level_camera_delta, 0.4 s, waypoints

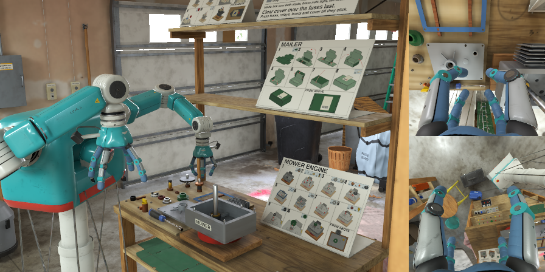R -220 307 981, 1 100 1, 32 -1 95, 126, tips 0 -73 123, 72 0 123, 0 72 123, -72 0 123. L -15 535 1717, 0 100 0, 100 0 -7, 47, tips 0 31 123, 30 0 123, 0 -30 123, -30 0 123. Base. Camera 751, 0 21 98, 100 2 0

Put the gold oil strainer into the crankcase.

R500500500i500500500r500500500 L442541649500500500501t500499500i500500500m500499500r499500500 B500500500
